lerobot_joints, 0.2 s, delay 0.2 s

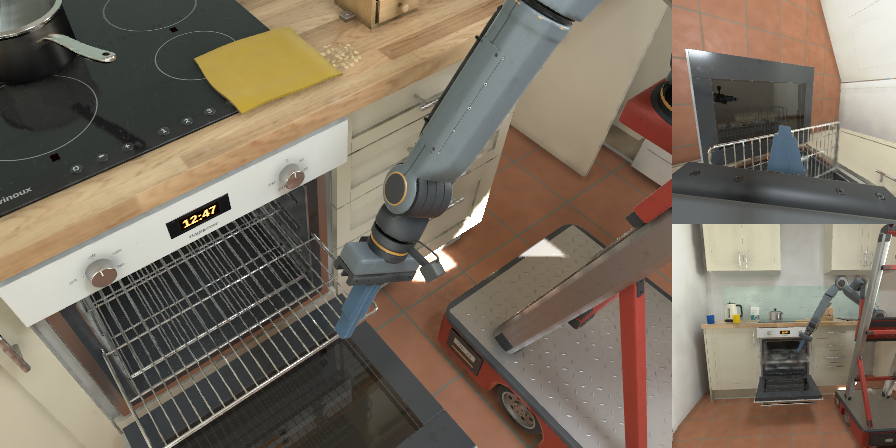R joints -78 42 110 92 8 -4, 183 668 679, -4 49 -87, 15 87 48, 0. Torso joints 504. Camera -189 947 1515, 52 -37 -77, -59 -81 -1
{"j1.pos": -78.0, "j2.pos": 42.1, "j3.pos": 109.7, "j4.pos": 91.6, "j5.pos": 7.8, "j6.pos": -3.7, "grip.pos": 0, "t1.pos": 504.5}

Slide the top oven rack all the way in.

{"j1.pos": -83.9, "j2.pos": 54.1, "j3.pos": 99.7, "j4.pos": 92.4, "j5.pos": -7.2, "j6.pos": -10.6, "grip.pos": 0, "t1.pos": 504.5}
